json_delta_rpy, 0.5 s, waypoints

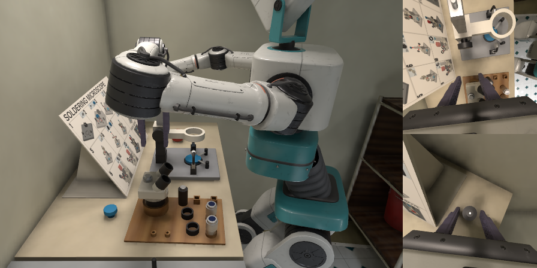R 694 -178 20, 29 24 -93, 64 -77 0, 61. L 391 178 168, 0 0 -100, -94 -34 0, 53. Base. Camera 50 805 535, 27 -86 -43, -95 -32 3

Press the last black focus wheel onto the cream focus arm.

{"right": {"position": {"x": 0.5, "y": 0.4, "z": -1.9}, "rotation": {"roll": 0.0, "pitch": -0.2, "yaw": 0.0}, "grip": 0.16}, "left": {"position": {"x": 0.2, "y": -0.5, "z": 0.0}, "rotation": {"roll": 0.0, "pitch": -0.3, "yaw": 0.1}}, "base": {"forward": 0.1, "left": 0.0, "turn_left": 0.0}}
